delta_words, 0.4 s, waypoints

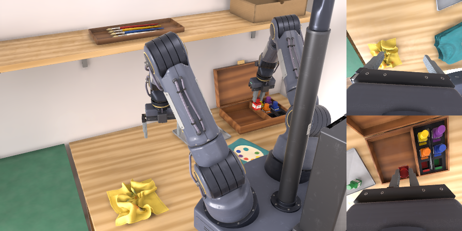R 390 823 1520, -6 97 23, 96 0 26, 23. L -55 730 1097, -1 100 7, 99 0 12, 110. Base. Camera 962, -1 51 86, 100 2 0

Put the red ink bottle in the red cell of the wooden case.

R right 90 down 25 away 21 ccw 2 close 4 L right 0 B500500500
